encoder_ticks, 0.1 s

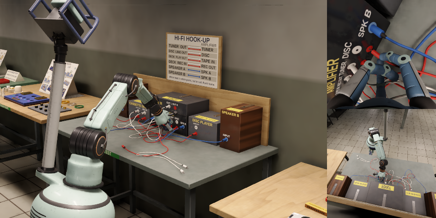R joints -28 45 66 -48 32 -116, 696 279 35, 63 -5 -77, -77 4 -64, 13, tips 0 28 102, 6 0 141, -10 2 143. Torso joints 164. Base. Camera -931 -1426 745, 66 72 -24, 74 -68 0
1735,2560,2798,1501,2415,730,13,0,28,102,6,0,141,-10,2,143,164,0,0,2048

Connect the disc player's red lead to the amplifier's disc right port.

1734,2563,2789,1506,2419,725,10,0,28,102,-9,-3,131,2,1,138,164,0,0,2048
